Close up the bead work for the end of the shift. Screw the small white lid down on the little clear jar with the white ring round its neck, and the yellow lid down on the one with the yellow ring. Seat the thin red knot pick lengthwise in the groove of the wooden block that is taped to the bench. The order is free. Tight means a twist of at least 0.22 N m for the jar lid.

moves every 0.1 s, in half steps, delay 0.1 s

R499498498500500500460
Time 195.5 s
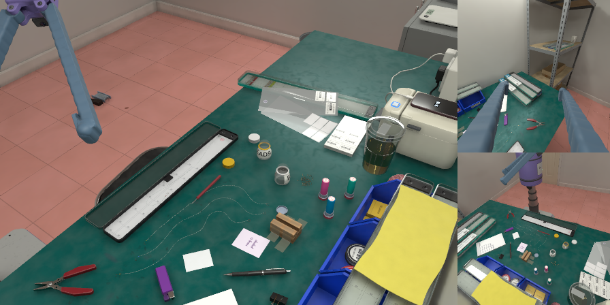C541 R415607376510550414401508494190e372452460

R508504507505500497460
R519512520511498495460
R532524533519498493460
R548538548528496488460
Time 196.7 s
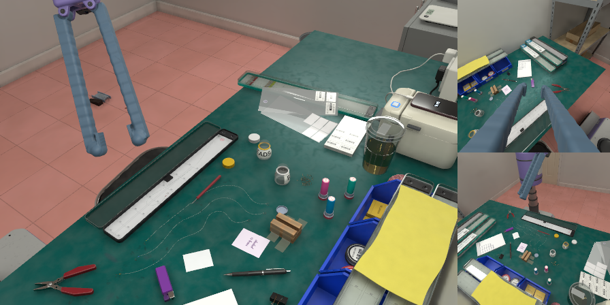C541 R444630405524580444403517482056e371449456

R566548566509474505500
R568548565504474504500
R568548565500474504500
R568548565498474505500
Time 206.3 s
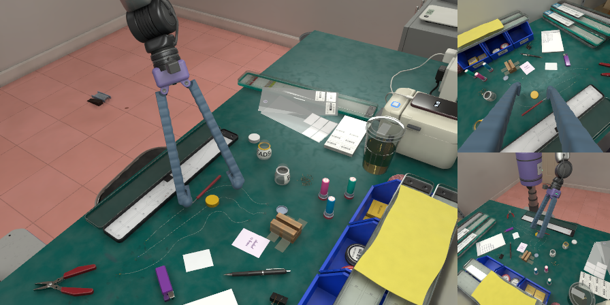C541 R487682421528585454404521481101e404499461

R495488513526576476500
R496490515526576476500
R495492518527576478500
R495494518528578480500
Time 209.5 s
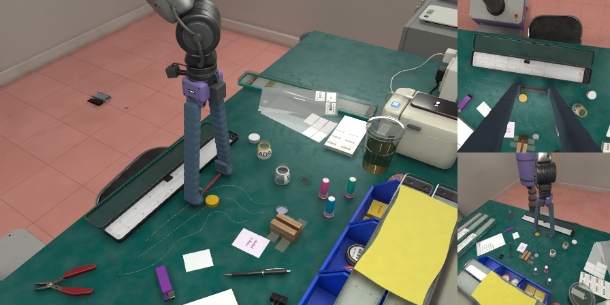C541 R484690436499600498557502582101e408508438

R486510485
R486512485
R488510488
hold
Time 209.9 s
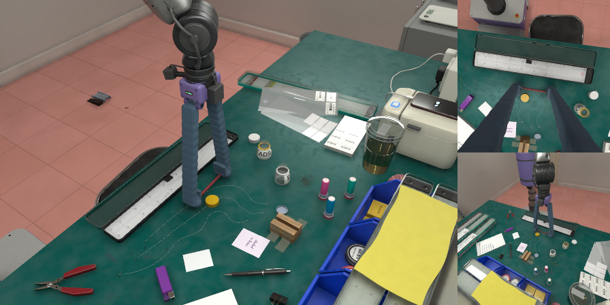C541 R483690434500600498557502582101e408507438

hold
hold
R493510495
R493510495505500497500
R490512494511502495500
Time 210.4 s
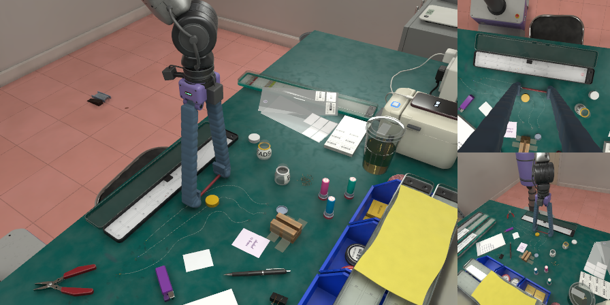C541 R483690434500600498557502582101e408507437

R489512492514502493500
R488510490516500492500
R486510489518500491500
R485508487520500490500
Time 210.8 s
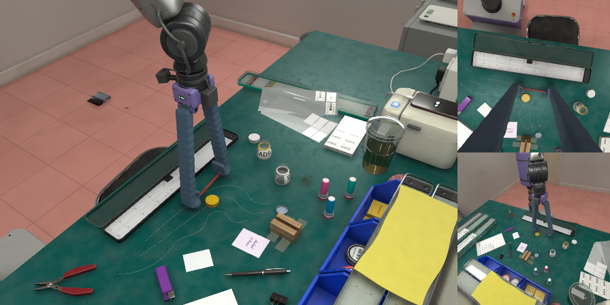C541 R483689434504600505557494582101e406503433

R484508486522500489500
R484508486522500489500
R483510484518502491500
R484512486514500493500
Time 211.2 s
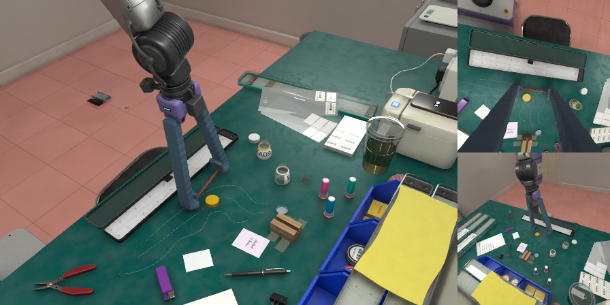C541 R482686432512598516556480581102e404498424

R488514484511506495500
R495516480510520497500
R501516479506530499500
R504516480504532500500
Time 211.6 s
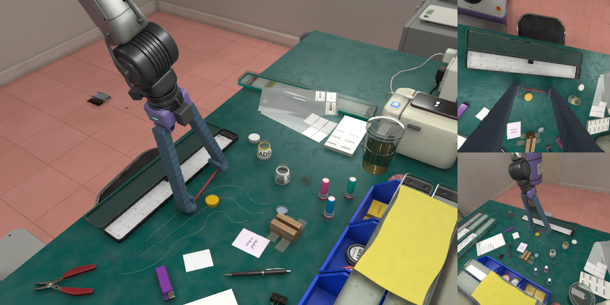C541 R481686430517596521560473575107e402496418

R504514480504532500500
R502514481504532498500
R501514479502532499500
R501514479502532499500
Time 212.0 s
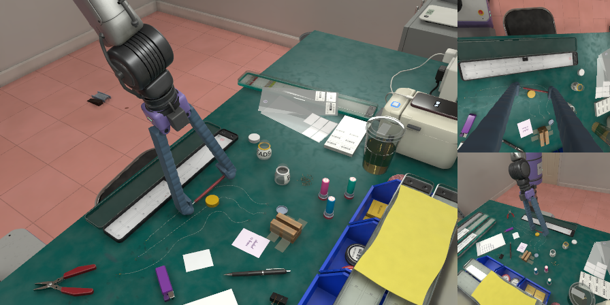C541 R483686427521596518575473560110e401495419

R499514480502532499500
R497514481504530498500
R495514485504522498500
R493516490502512499500
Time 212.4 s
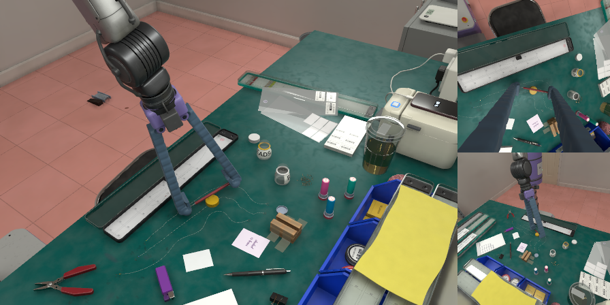C541 R485686423524596512588473538109e401494420

hold
R489516496501500497500
R490516498501500497492
R490516498
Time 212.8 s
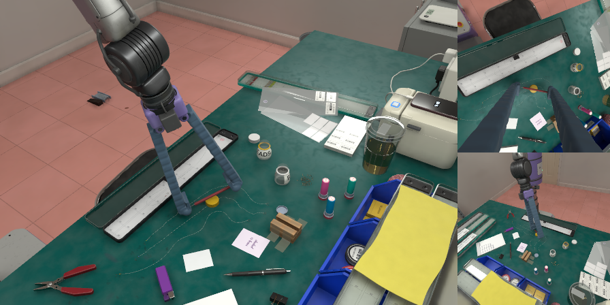C541 R485686422525596511591473533107e401493420

R491516500501498497504
R491516500
hold
hold
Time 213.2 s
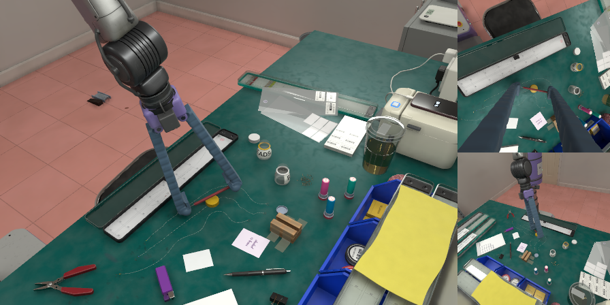C541 R485686422525596510590473533106e401493420

hold
hold
R492516502500498500500
R492516502500496504500
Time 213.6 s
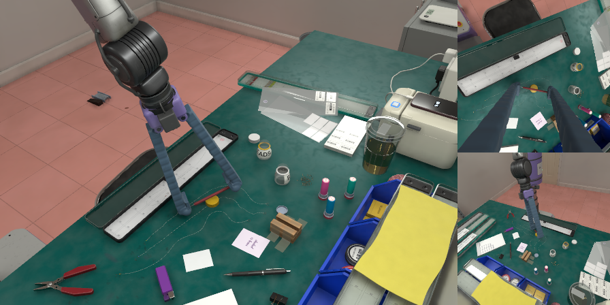C541 R485686422525596510591473533106e401493420

R493518504499496507504
R494518501498498505500
R492516502497500504507
R492514502499500498510
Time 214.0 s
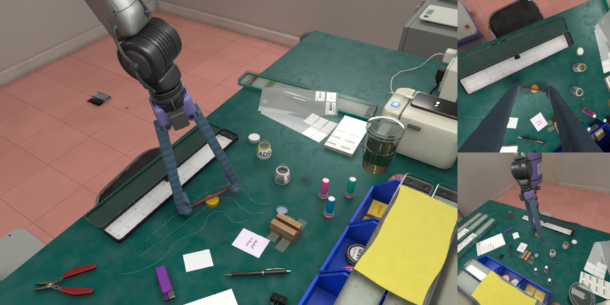C541 R485686422518598509592480535103e402496421

R497510504501498497507
R506502504
R512498505502500495500
hold
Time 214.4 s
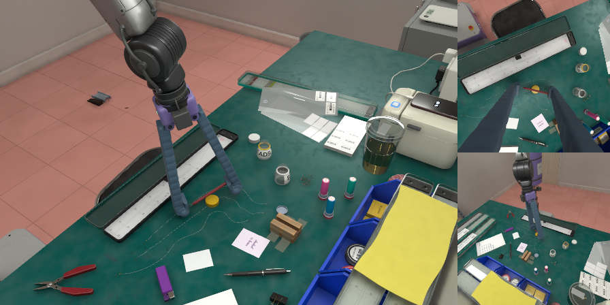C541 R484688422516598508592483535110e403497423

hold
hold
hold
R503478501
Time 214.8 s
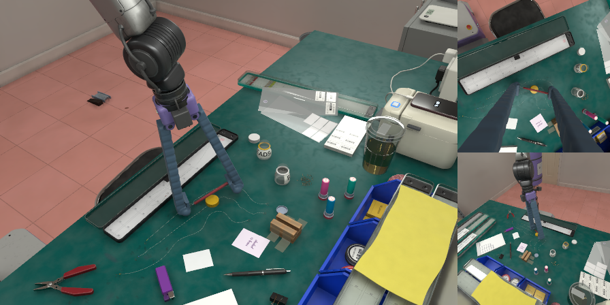C541 R485687422517598508592481535110e403497423

R503458501
R500464500
R501486497
hold
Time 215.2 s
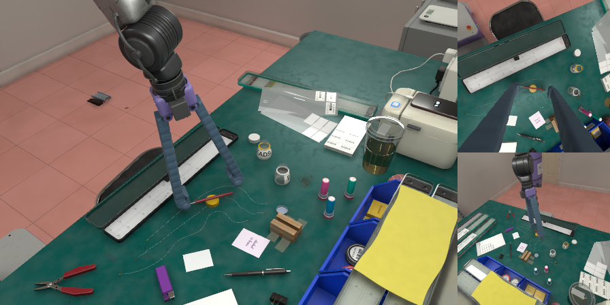C541 R485682423518598508591480535110e401492423

R500496500
hold
hold
hold
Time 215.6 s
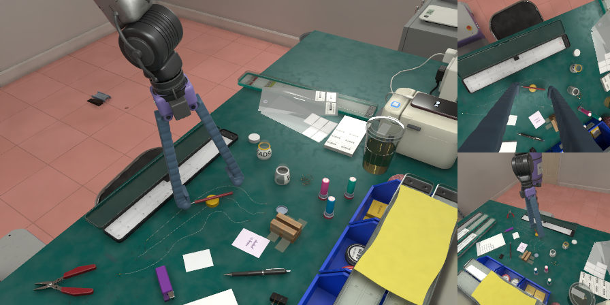C541 R485681423518598508591480535110e401492423

hold
R502486499502498499460
R504476500504492498460
R505478502504482496460
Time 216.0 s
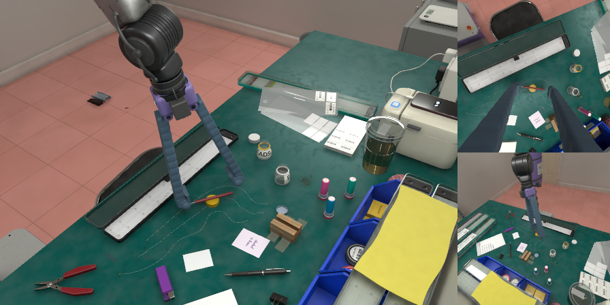C541 R486681423518598509591480535110e401492422

R509488505507472492460
R511494504507468488460
R510494502508468485500
R508494503507470483500
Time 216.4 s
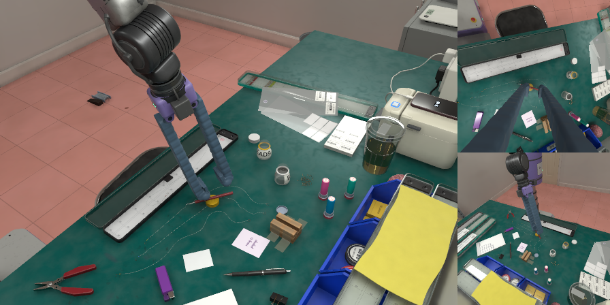C541 R488678423521596516582473551026e399491418

R509498505505470484500
R511498504503468483500
R511498504501470479500
R511496504500470478500
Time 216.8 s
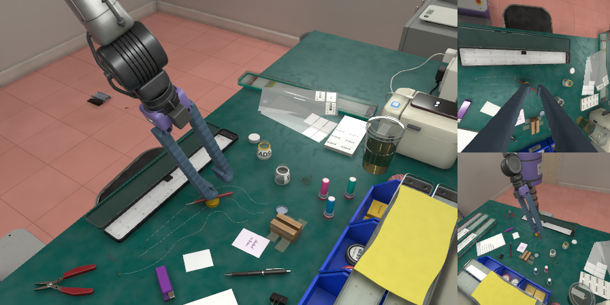C541 R490678424528593525564463567026e399492412

R510496502497470479500
R513498503494472479500
R511500504491472478500
R510498502489472478500
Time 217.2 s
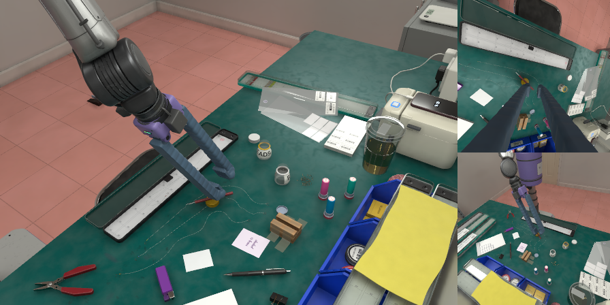C541 R492678425536588529541456580026e398493408

R510498502488470479500
R511500504485472478500
R511500504483472479500
R509498505479472479500
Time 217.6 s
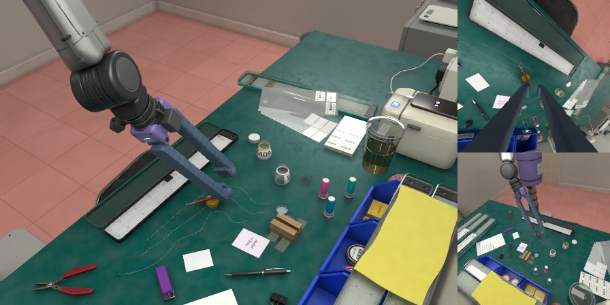C541 R495678426544585530516460590026e398493408

R511498504477472480500
R508500503476472483500
R510502502474472484500
R508502503475474486500
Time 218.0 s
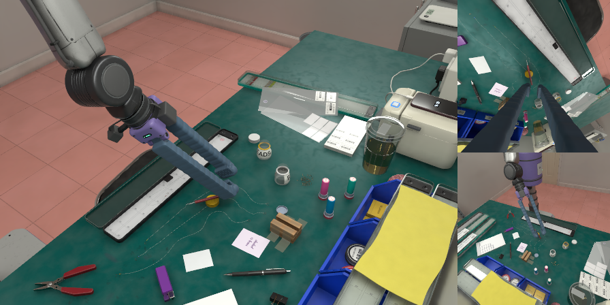C541 R497678427549583526495473596026e399493410

R508500503473474486500
R509502500477478489500
R505506502483486493500
R503508501491492495500
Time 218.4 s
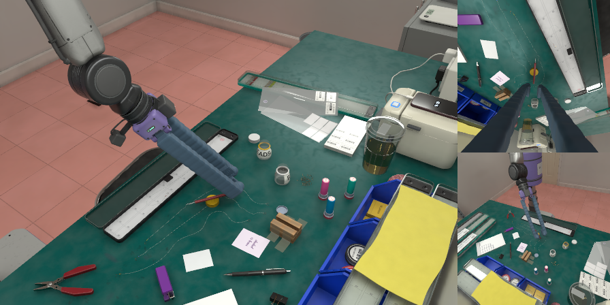C541 R499679427553582520472495596026e400493414

R502504499
hold
R500498500
hold
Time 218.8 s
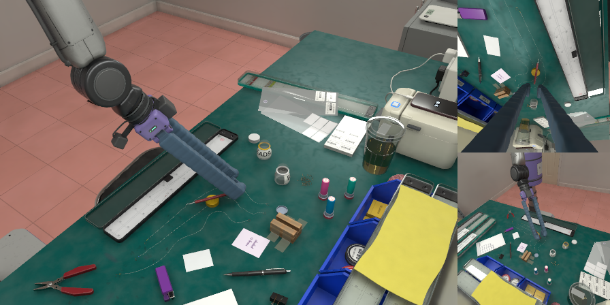C541 R499681427554582519468499595026e401495415

hold
hold
R497506499498500501500
R497516499
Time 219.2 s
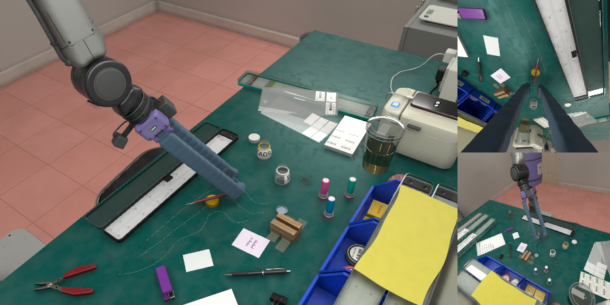C541 R499681427554582519468499595026e401495415

R498522501
R500520500499500498500
R500512500
R500508500
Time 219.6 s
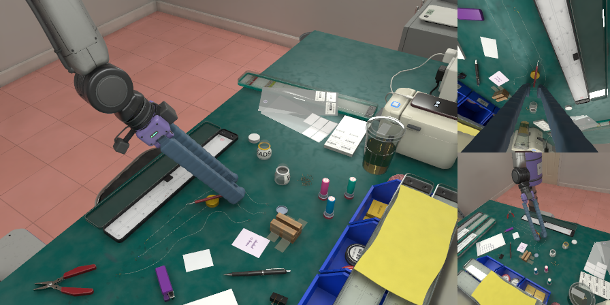C541 R499685427554582518468500595026e402498416

hold
hold
hold
R498498501500500500474
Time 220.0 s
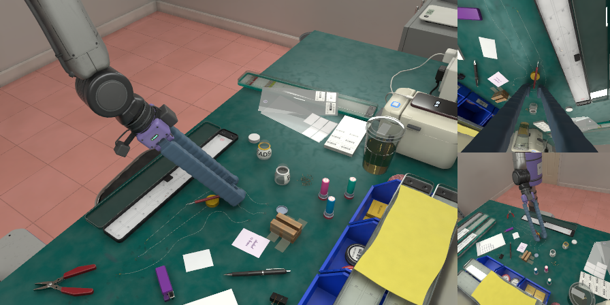C541 R499687427554582518468501595026e403500416

hold
hold
R499496498
hold
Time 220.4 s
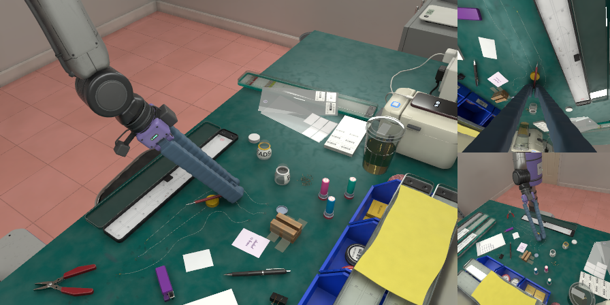C541 R499687428554582518468501595005e403500416

hold
hold
R500484500503502501500
R502468499508504503500
R506464495513508505500
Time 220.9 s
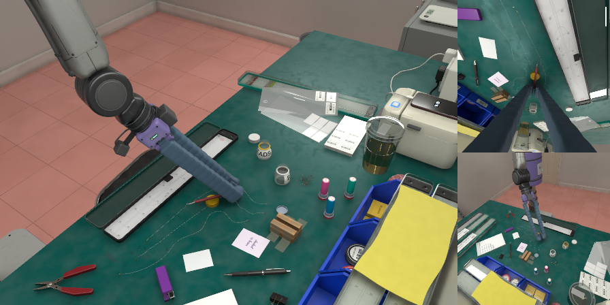C541 R499686428554582518469500595005e403499416

R513466489517510507500
R519472484520512508500
R522480478518512509500
R528486475516512510500
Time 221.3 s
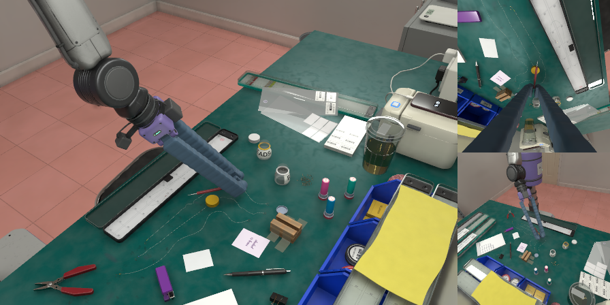C541 R502679426552582523477488596005e400495411

R530490474512512512500
R530492474508514512500
R530496474504514512500
R530498474501514511500
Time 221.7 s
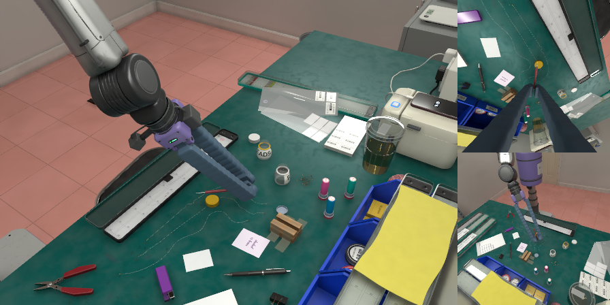C541 R508677420547584527487477596005e400498407

R530498474498516510500
R530496474495516509500
R530496474494516510500
R530498474491518509500
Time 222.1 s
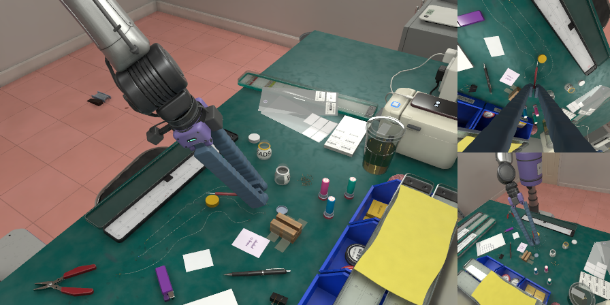C541 R515677414542588522499476597005e402502408

R530500474490520507500
R530498474487520506500
R531496471487520504500
R531496471486522503500
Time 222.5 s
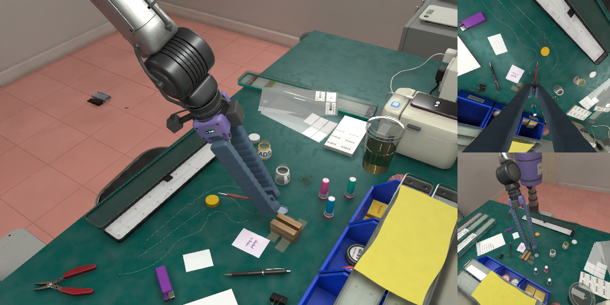C541 R521677409538592511513482598005e405506413

R531498471485522501500
R531500471484524499500
R529498472483524497500
R529496472483524493500
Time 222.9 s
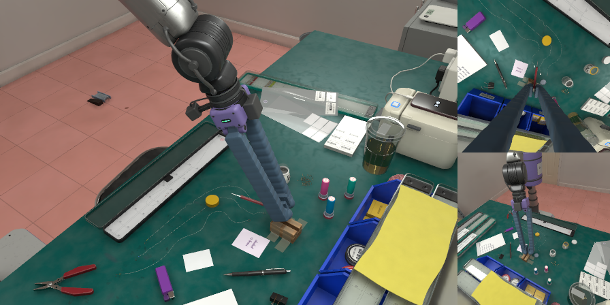C541 R528678403537593497529492595005e407510419

R529498472483524493500
R530500470484524490500
R532498471485522487500
R531498473486520485500
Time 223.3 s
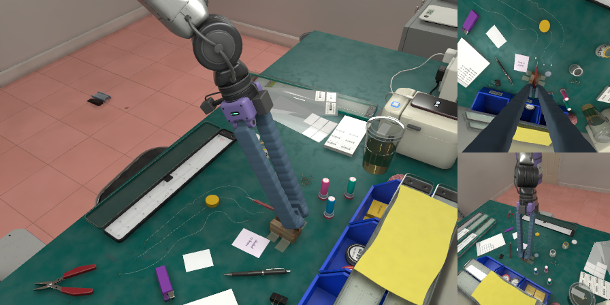C541 R535678397539590481545500589005e410515426

R527500473489520483500
R523504480492516484500
R514504488495510489500
R507504492
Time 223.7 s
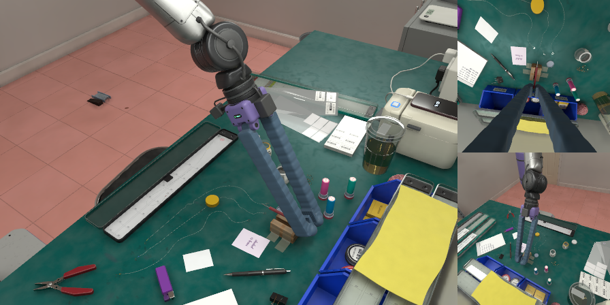C541 R541678392544585470556500583005e411520430

R502504495498502496500
R500500496
hold
hold
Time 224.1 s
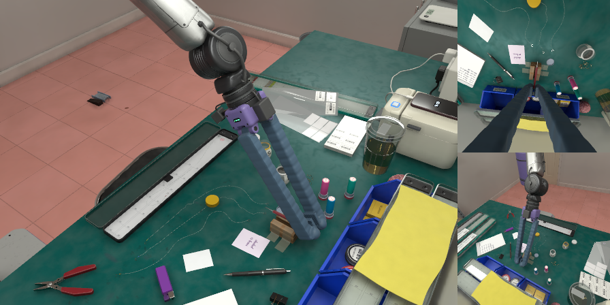C541 R543679390547582466559500581005e412522431

hold
hold
R497498499
R496502496500502500500
R493504495500504500500
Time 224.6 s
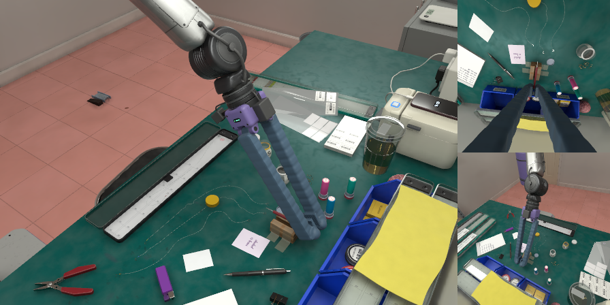C541 R542679390546582466559500581005e412522431

R496506496
R497506499498502501500
R499506498
R500506500
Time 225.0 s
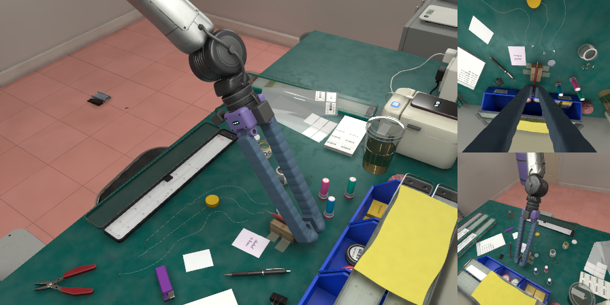C541 R542681389546582465560500580005e412523431

R500504500
R499504498
R499506498
R499506498
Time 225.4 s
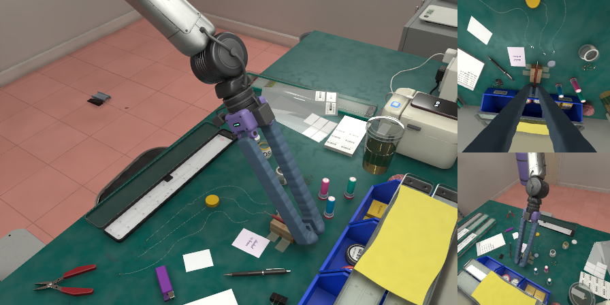C541 R542683390545582465561501579005e412525432

R500504500
R500504500
hold
hold
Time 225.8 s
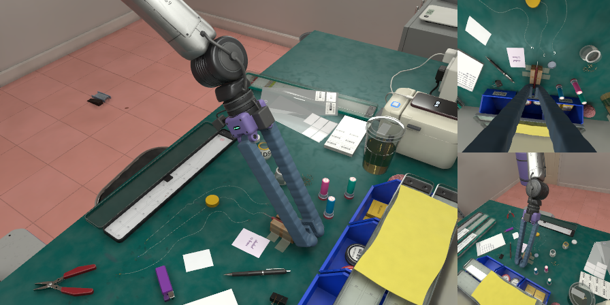C541 R542684390545582465561501579005e413527432

hold
hold
hold
hold
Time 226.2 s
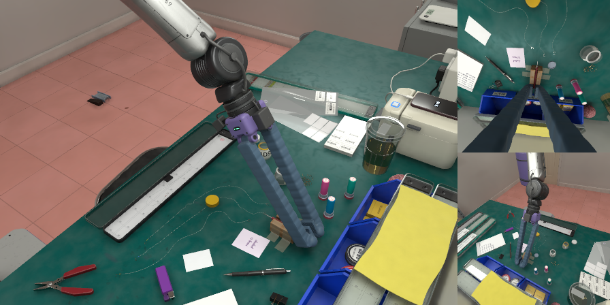C541 R542685390545582465561501579005e413527432

hold
hold
R499498498502500499516
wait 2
R500496500
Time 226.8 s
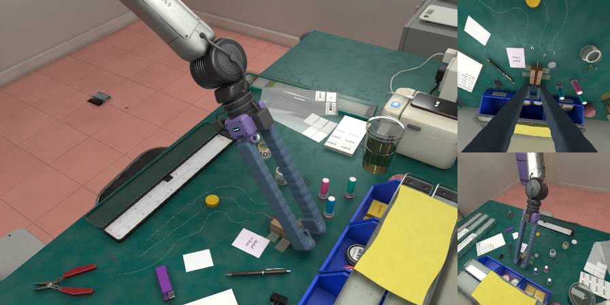C541 R542685389546582465561500579022e413526431

R498488501498498501524
R498468501496496502500
R491452504490484507500
R477452512475460517500
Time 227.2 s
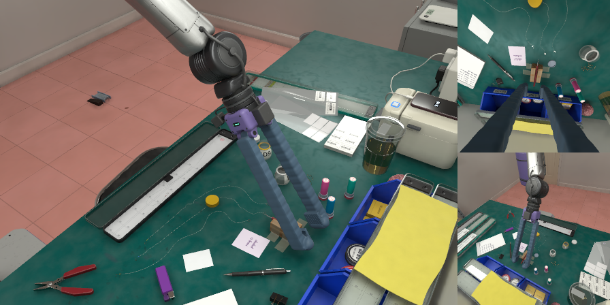C541 R542680390546582465558502581046e412524432

R464460518463442525500
R454474525460434531500
R451486527459434534500
R449492528459434534500
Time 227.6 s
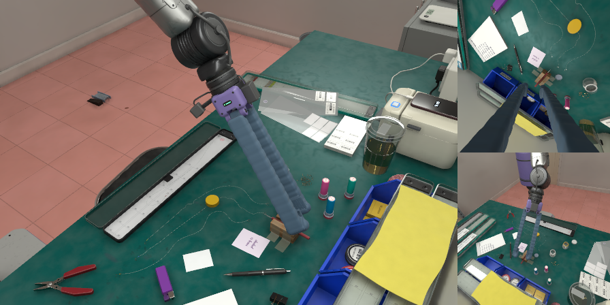C541 R534673394547580463515534593046e409512435

R447494528459434534500
R447496528459434534500
R447498528461434533500
R447498528461432533500
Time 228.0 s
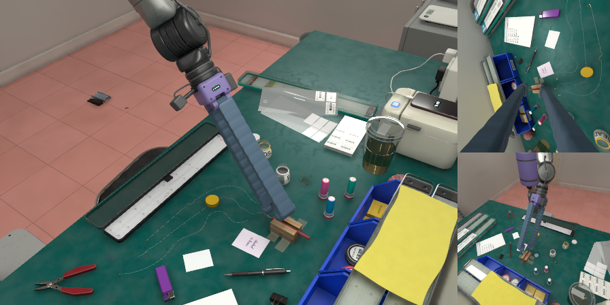C541 R523673401547580462459558571046e407504440

R447498528463432534500
R447498528463432534500
R447498528462432532500
R445498529464430531500
